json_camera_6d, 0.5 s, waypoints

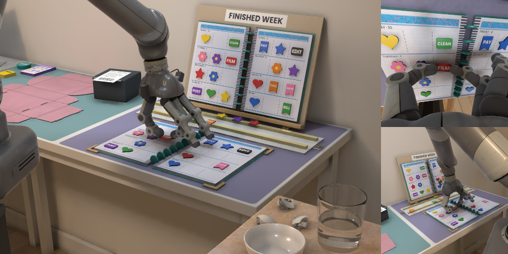R -58 25 1500, 15 95 27, 79 5 -61, 26, tips 0 -27 158, 30 111 167, 0 22 160, -30 111 168. Base. Camera 589, -2 -93 -36
{"arm": {"position": [-0.058, 0.025, 1.500], "rotation": [0.591, -0.306, 0.746, 0.793, 0.051, -0.608], "gripper": 0.026, "thumb": [0.000, -0.027, 0.158], "index": [0.030, 0.111, 0.167], "middle": [0.000, 0.022, 0.160], "ring": [-0.030, 0.111, 0.168]}, "base": [0.000, 0.000, 0.000]}

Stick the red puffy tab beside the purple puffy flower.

{"arm": {"position": [-0.058, 0.027, 1.501], "rotation": [0.591, -0.308, 0.746, 0.793, 0.051, -0.607], "gripper": 0.024, "thumb": [0.000, -0.027, 0.158], "index": [0.030, 0.110, 0.168], "middle": [0.000, 0.022, 0.160], "ring": [-0.030, 0.111, 0.168]}, "base": [0.000, 0.000, 0.000]}
